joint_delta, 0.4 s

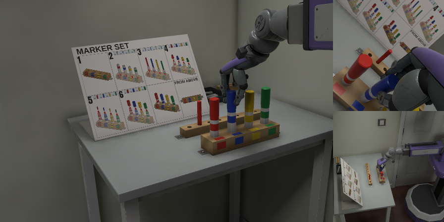R joints 6 84 38 13 -48 -22, 670 -17 133, 0 0 -100, 98 18 0, 16, tips 16 32 122, 25 65 123, 5 61 122, -8 29 64, -17 31 56. Torso joints 651. Base. Camera -84 503 425, 87 -37 -33, -41 -91 -5

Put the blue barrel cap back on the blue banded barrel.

R500489501503511497485t501525489i497486496m500489495r500500499l501500501 B500500500
